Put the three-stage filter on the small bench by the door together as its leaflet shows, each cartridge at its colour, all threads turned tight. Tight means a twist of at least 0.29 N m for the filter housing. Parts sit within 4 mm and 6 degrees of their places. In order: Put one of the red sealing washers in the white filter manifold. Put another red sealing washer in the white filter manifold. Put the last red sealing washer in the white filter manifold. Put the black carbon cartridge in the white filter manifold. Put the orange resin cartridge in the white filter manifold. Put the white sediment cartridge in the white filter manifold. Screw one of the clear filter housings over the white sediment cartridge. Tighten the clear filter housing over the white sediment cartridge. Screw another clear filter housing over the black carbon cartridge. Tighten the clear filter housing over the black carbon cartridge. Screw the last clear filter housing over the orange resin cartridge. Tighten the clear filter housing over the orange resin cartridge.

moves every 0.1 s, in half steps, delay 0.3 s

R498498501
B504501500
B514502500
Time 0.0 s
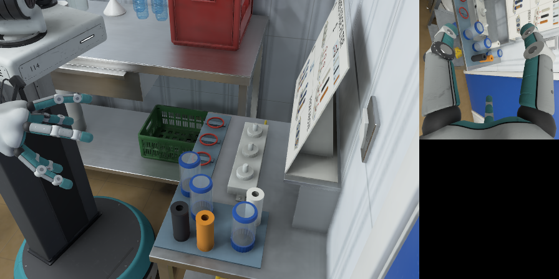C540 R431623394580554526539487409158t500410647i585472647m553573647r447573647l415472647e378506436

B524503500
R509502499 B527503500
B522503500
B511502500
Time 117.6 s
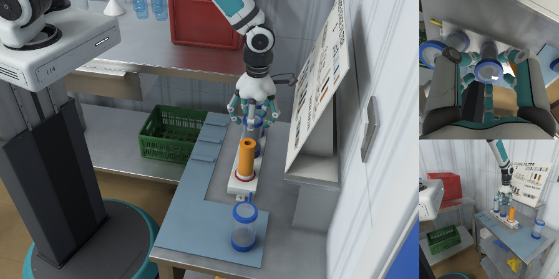C540 R531661463500600500439500421065t500460646i538487646m524532646r476533646l462487646e456529471

R497498500500400500500
R496498498500400500500
R496498498500400500500
R497498500500400500500
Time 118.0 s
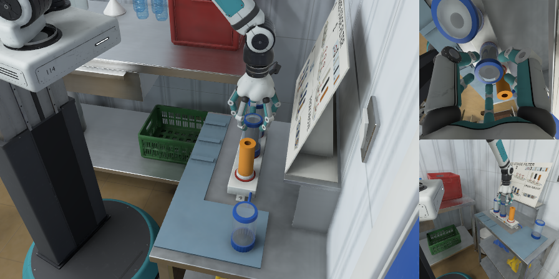C540 R531661463500600500512500401066t500459646i539487646m524533646r476533646l461487646e456529471

R497498500500400500500
R497498500500400500500
R497496500500400500500
R497496500500400500500
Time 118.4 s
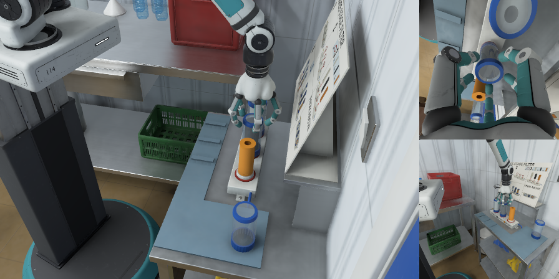C540 R531661463500600500571500430066t500459646i539487646m524533646r476533646l461487646e456529471

R497498500500400500500
R497498500500400500500
R497498500500398500500
R497498500500398500500
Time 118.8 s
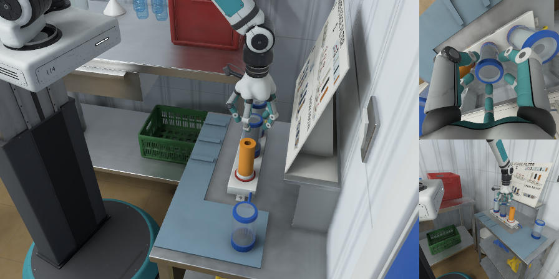C540 R531661463500600500600500509066t500459646i539487646m524533646r476533646l461487646e456529471

R497498500500400500500
R497498500499400498500
R497498500499400498500
R497496500500400500500
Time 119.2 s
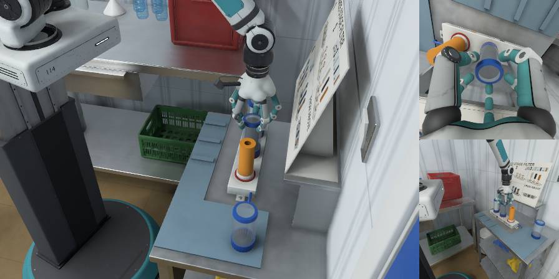C540 R531661463500600500565500576066t500459646i539487646m524533646r476533646l461487646e456529471

R497496500500400500500
R496498498500400500500
R496498498500400500500
R497498500500400500500
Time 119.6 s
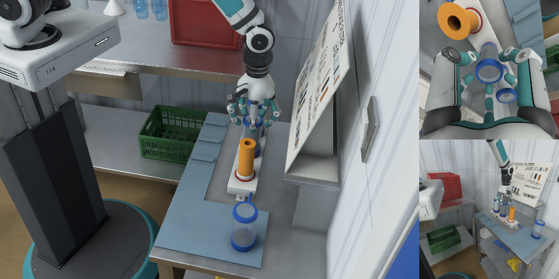C540 R531661463500600500493500600066t500459646i539487646m524533646r476533646l461487646e456529471

R497498500499400498500
R497498500499406498500
R497498500500442500500
R497498500500480500500
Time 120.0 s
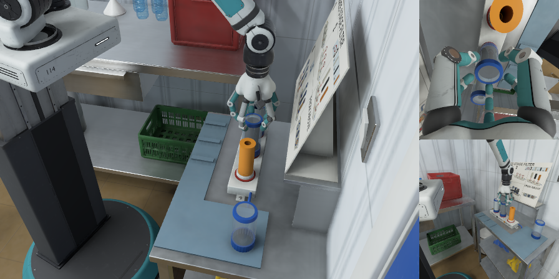C540 R531661463500600500432500574066t500459646i539487646m524533646r476533646l461487646e456529471

hold
hold
R497496500500504500500t500502500i498501500m498498500r502497500l503501500
R497498500500506500500t500506500i494502500m496495500r504495500l506502500
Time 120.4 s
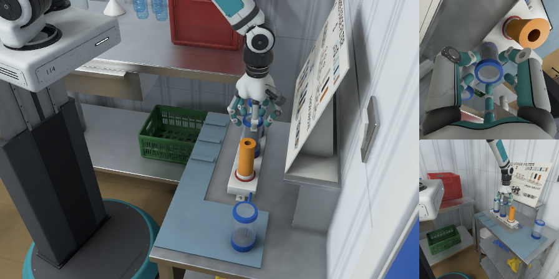C540 R531661463500600500407500536066t500459646i539487646m524533646r476533646l461487646e456529471

R497498500500510500500t500509500i491503500m494493500r506492500l509503500
R497498500500516500500t500502500i499500500m499499500r501499500l501500500
R497498500500536500500t500503499i495501498m497496498r503495498l506502498
R496498498500558500500t500506498i491503497m494492497r506491496l511503496
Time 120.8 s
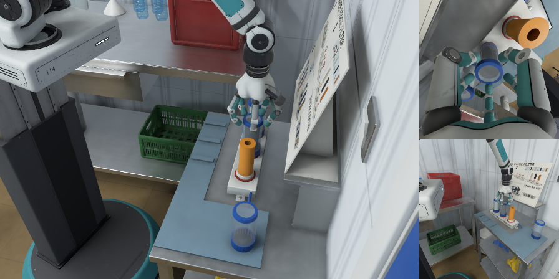C540 R531661463500600500408500539059t500462646i536488646m522530646r478530646l464488647e456529471

R496498498502580499500t500509497i488504496m492489496r508488495l514504495
R497498500502596499500
R497496500500602500500m493491496
R499496498500602500500
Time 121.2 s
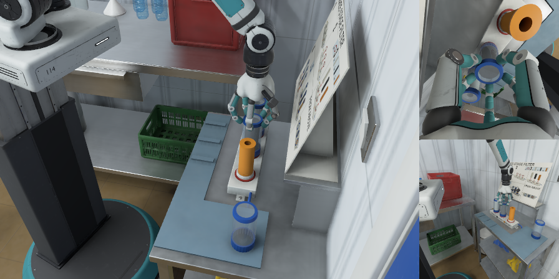C540 R531662463500600500422500562054t500465646i533489645m520528646r480529646l466489646e456529471

R498498497500602500500
R496496498500602500500
R496496498500604500500
R496498498500604500500
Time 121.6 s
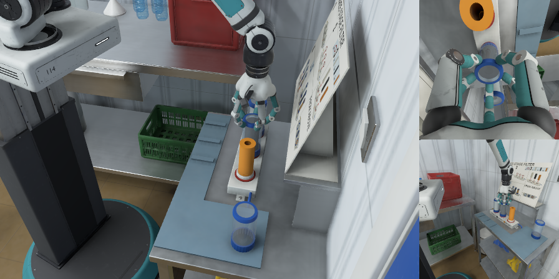C540 R531662463500600500485500599052t500465646i532489646m520527646r481528646l467489646e456529471

R496498498500602500500
R496496498500602500500
R496496498500602500500
R496498498500602500500
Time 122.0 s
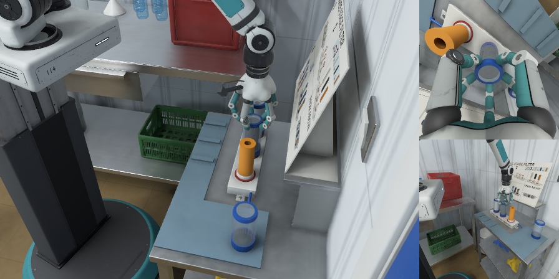C540 R531662463500600500567500574052t500466646i532489646m520527646r481528646l467490646e457529471

R496498498500604500500i490504496r505488495
R496496498500604500500
R496496498500602500500
R496498498500602500500
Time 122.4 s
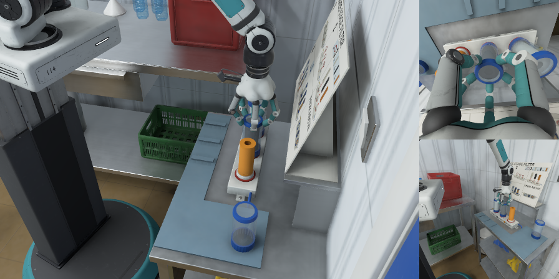C540 R531662463500600500599500515052t500466646i532489646m520527646r481528646l467490646e457529471

R496498498500602500500
R496496498500602500500
R496496498500604500500
R496498498500604500500
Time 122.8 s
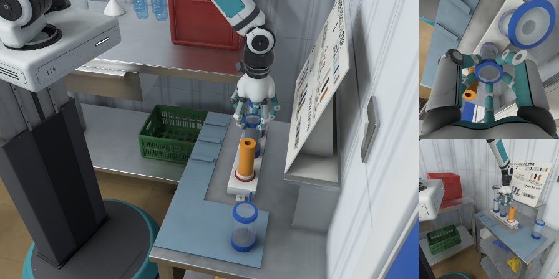C540 R531662463500600500580500440052t500465646i532489646m520527646r481528646l467489646e457529471

R497498500500600500500
R497496500500590500500
R497496500500576500500
R497496500499558498500
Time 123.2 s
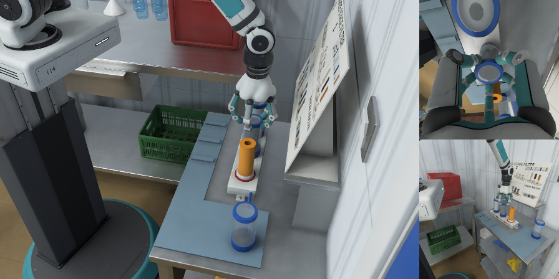C540 R531662463500600500504500400052t500465646i532489646m520527646r481528646l467489646e457529471

R497496500499544498500i490505496m491493496r505489496
R497496500500534500500
R497496500500526500500i491509496m489495496r502487496l513500495
hold
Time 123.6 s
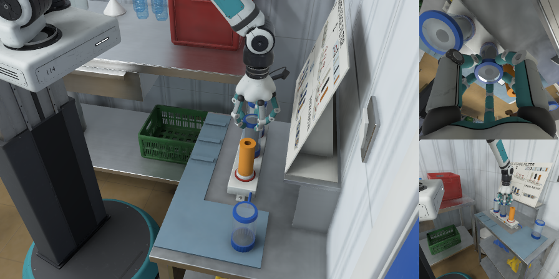C540 R531662463501600500454500411052t500465646i532487646m522526646r482529646l467491646e456529471

R497496500500506500500i492511497m487496496r500485496l514497496
Ri493512497m486496496l514496496
hold
R496496498500506500500i492513495m485496495r502485495l515495495
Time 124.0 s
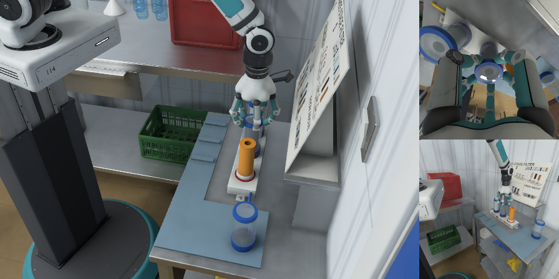C540 R531662463500600500442500418052t500465646i531486645m523525646r483530646l466493646e457529471

R496498498500514500500
R496498498500520500500t500508497i491514495m483496495r503485495l516496495
R496496498500516500500l516496495
Ri492514496l516495495
hold
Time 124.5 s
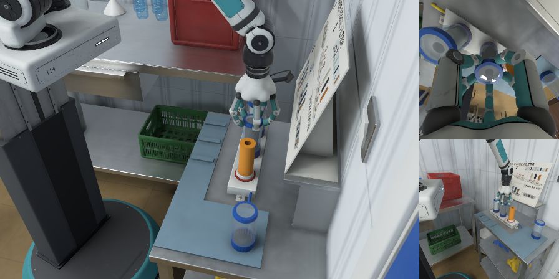C540 R531662463500600500439500421052t500466646i531487645m523525646r481528646l467491646e457529471

Ri491515495m488493495
R497498500500508500500t500509496i490516494m489491494
R497498500500514500500t500510496r503484494l516497494
R497496500500520500500m489490494
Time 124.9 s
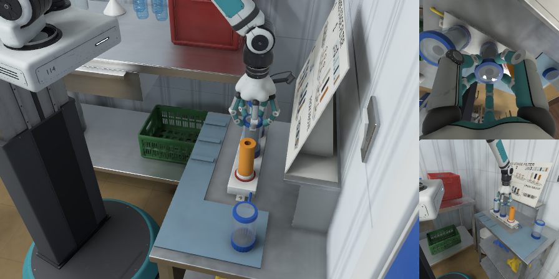C540 R531662463500600500437500423052t500465646i532487646m518529646r481528646l468490646e457529471

R498496497502518499500
Rm488490494
hold
hold
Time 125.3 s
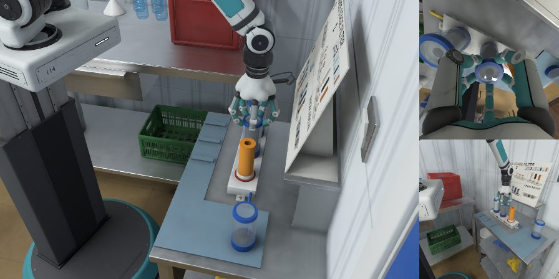C540 R531662463500600500432500427052t500466645i532486646m519528646r481528646l468490646e457529471

Rt500505499i494506498m494495498r502492498l508499498
Rt500501500i499500500m500500501r501500500l501500500
R498494497t500499500i501500500m500501500r499500500l499500500
R497492500500504500500m500501500r499500500
R497488500500494500500t500500499i502502499m500501499r499500499l500499499
R497482500498482497500t500500499i501501500m501501500r499501500
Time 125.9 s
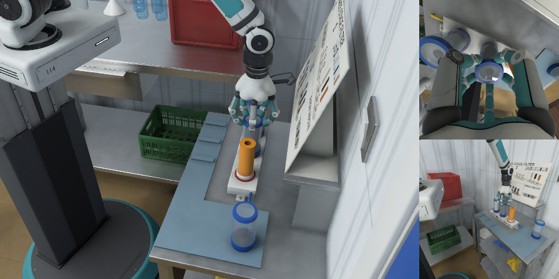C540 R531662463500600500430500429054t500464646i532484646m521528646r482529646l467490646e456529471

R494468499496464483500t500496500i505499500m503504500r497504500l496498500
R493454497492446471500t500490500i509499500m505507500r493508500l491496500
R491450491487432468500t500492501i509500501m505507501
R491454484481422469500
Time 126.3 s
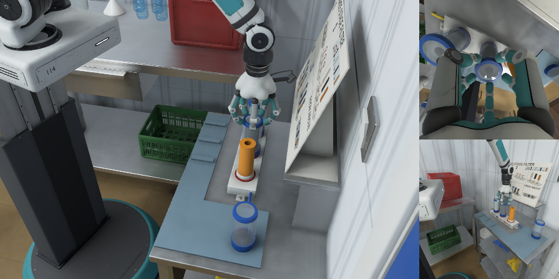C540 R531659463503600499437501422056t500463646i534485646m521529646r480530646l465489646e453525471

R492468471476420476500m502503501
R491482460472420485500
R490492451469420495500m501501500
R492494447468420500500t500499500
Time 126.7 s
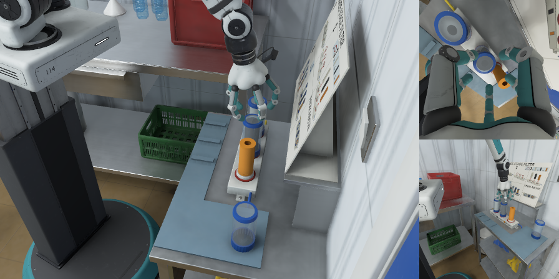C540 R530649460527596496487500401074t500455646i543485647m526536647r473537646l457486646e443514471

R490498444466418504500
R489500442466416507500
R487500440465416510500
R489498439465416510500
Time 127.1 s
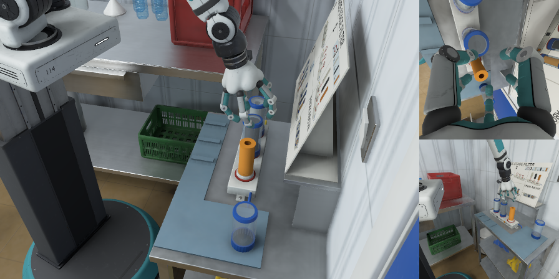C540 R529648449534594493546477414076t500454646i543485647m527537647r473538646l456485646e441513466

R492498440465414510500
R491498443464416508500
R490498444466418507500
R489498442465418510500
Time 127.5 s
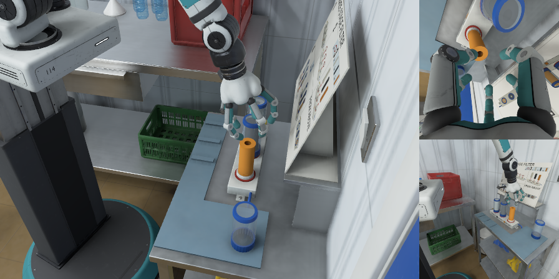C540 R527648438533594491585466459076t500454646i543485647m527537647r473538646l456485646e441514463

R489498442465418510500
R490500444465420510500
R490500444462420509500
R491498443462420512500
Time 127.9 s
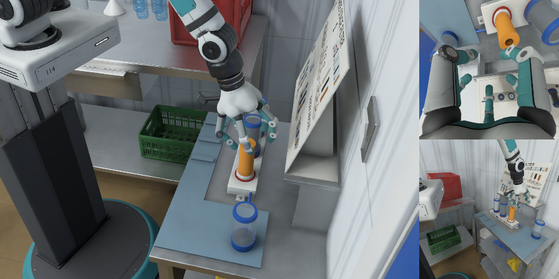C540 R526648423534593487589473535076t500454646i543485647m527538647r473538646l456485646e440515456

R490498441464418515500
R489498439465416517500
R489498439464416518500
R489500442468418520500
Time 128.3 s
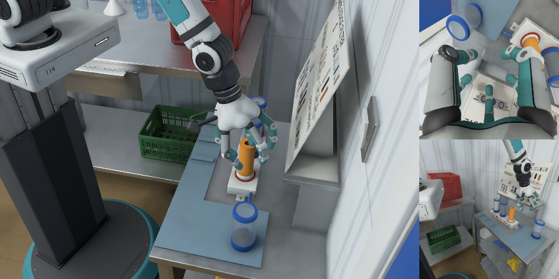C540 R524648412535592483558493581076t500454646i543485647m527537647r473538646l456485646e439516453

R491502445476424524500
R493506449481428528500
R494518453493434532500
R496534459505442538500
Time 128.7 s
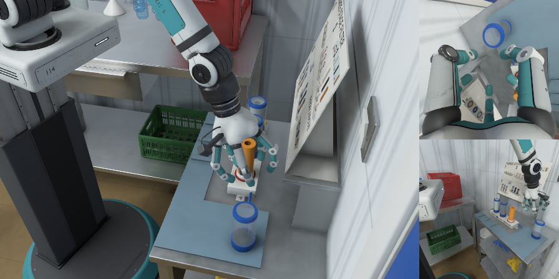C540 R522649397532593482490523597076t500454646i543485647m527537647r473538646l456485646e440520445

R498540472513460540500
R499538488519482533500
R498524497512494521500
R497508500506498508500
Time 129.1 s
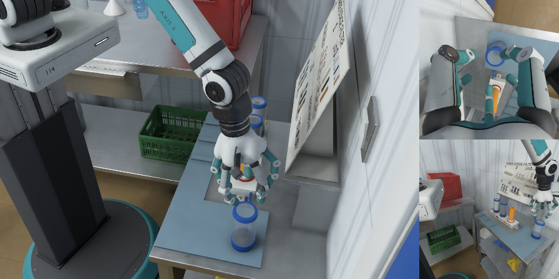C540 R521655388513599492442514580076t500454646i543485647m527538647r473538646l456485646e447532437

hold
hold
hold
hold
